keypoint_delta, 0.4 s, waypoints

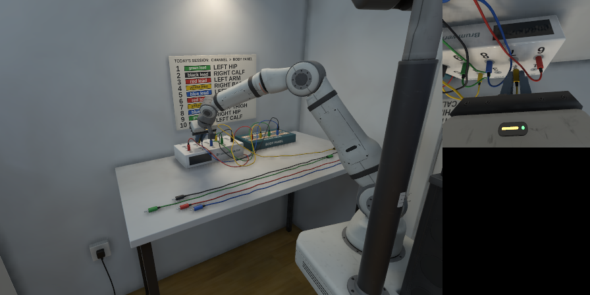R -116 310 1043, -30 76 58, -89 0 -46, 12. Base. Camera 427, -1 32 95, 100 4 0

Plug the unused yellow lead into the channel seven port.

R504506500491503492513502503 B500500500
